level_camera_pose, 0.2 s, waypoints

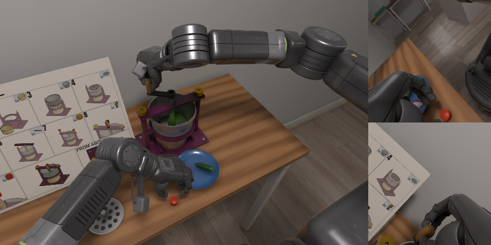R -82 426 520, -13 98 15, -62 -20 76, 13, tips 15 32 124, 24 60 125, 6 60 124, -10 43 56, -22 42 51. L -13 602 294, 0 100 0, -95 0 -31, 31, tips 15 -24 124, 24 -70 126, 7 -70 125, -10 -40 66, -21 -39 60. Base. Camera 666, 2 75 67, 100 -2 0
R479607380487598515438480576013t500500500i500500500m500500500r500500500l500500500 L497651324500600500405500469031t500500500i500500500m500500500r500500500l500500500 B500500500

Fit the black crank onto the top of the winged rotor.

R479608380489599513438483576000t502516495i498491497m500495498l501499501
